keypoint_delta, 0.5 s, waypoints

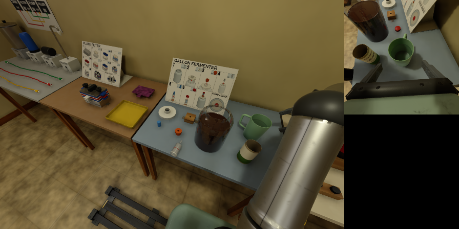R 521 477 417, -56 77 31, 49 0 87, 110. Base. Camera 649, 0 72 69, 100 0 0

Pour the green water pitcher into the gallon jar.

R494510506499500500499501500
